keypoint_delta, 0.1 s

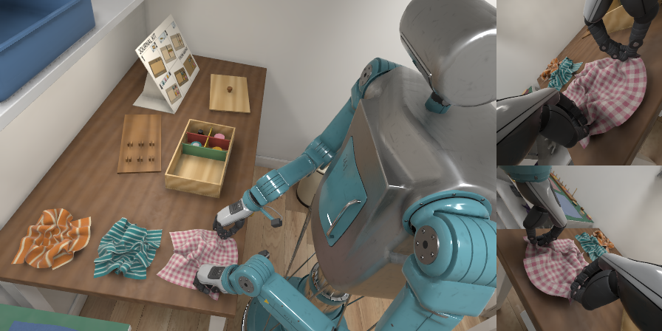R 52 803 516, 0 100 0, -98 0 -19, 0, tips 16 45 122, 22 55 124, 4 53 123. L 19 840 366, 3 100 0, 93 -3 -36, 0, tips 16 -40 122, 21 -55 123, 4 -55 123. Base. Camera 853, 10 70 71, 99 -14 0

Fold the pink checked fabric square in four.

R500500500t502516492i498487494m500496498 L501505500499499500507499497t502480492i499512496m500504498
